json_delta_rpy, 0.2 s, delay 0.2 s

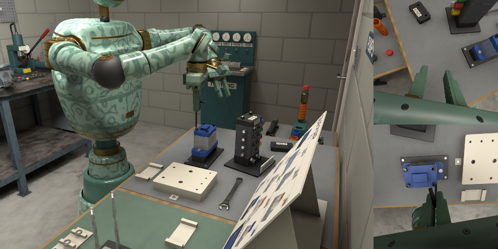R 519 -115 202, 0 0 -100, 18 -98 0, 4. L 516 173 176, 48 -32 -82, -54 -84 0, 30. Base. Camera 908 -1000 506, -41 84 -35, 90 43 0

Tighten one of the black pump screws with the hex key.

{"right": {"position": {"x": -0.6, "y": 0.1, "z": 0.8}, "rotation": {"roll": -0.3, "pitch": -0.2, "yaw": 24.7}, "grip": 0.00}}
